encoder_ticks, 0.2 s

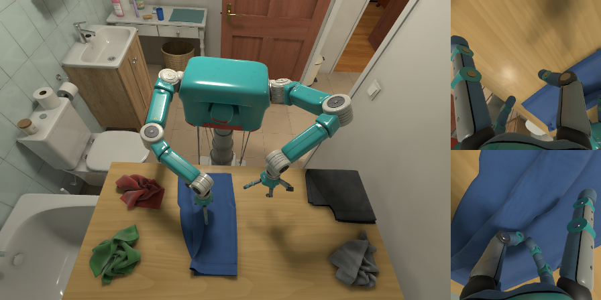R joints 84 20 -79 64 87 -81 -46, 526 -43 885, 0 0 -100, -26 97 0, 0, tips 0 -7 122, 93 0 112, 0 7 121, -92 0 113. L joints 112 59 -111 103 -67 65 64, 463 229 999, 1 0 -100, 98 17 1, 56, tips 0 35 123, 96 0 108, 0 -35 123, -96 0 109. Torso joints 450. Base. Camera 892 47 1881, -57 -2 -82, -9 99 4
3001,2276,1144,2772,3040,1128,1530,0,0,-7,122,93,0,112,0,7,121,-92,0,113,3318,2721,781,3220,1286,2788,2782,56,0,35,123,96,0,108,0,-35,123,-96,0,109,450,0,0,2048

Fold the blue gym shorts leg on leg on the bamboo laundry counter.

2997,2240,1140,2744,3033,1135,1530,4,0,-9,123,97,0,108,0,9,123,-96,0,109,3325,2737,766,3225,1289,2783,2752,57,0,35,123,96,0,108,0,-35,123,-96,0,108,450,0,0,2048
